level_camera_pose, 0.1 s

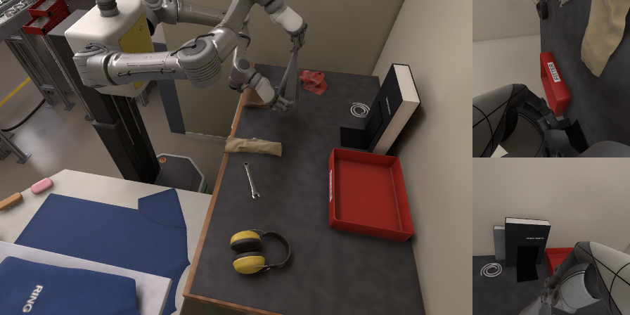R 209 510 920, 24 94 24, 70 0 -71, 0, tips 18 47 135, 24 56 136, 6 53 136, -11 51 131. L 202 753 884, 85 50 18, -21 0 98, 32, tips 15 -27 134, 25 -75 136, 7 -74 136, -11 -75 131. Base. Camera 1820, -1 78 62, 100 1 0
R552627480524594524570500429000t500500500i500500500m500500500r500500500 L550688471585550518479500598032t500500500i500500500m500500500r500500500 B500500500

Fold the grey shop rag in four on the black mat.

Rt503525489i497484494m499491495r500501500 L550688471585550518479500598029t500498500i500503500m500503500r500501500
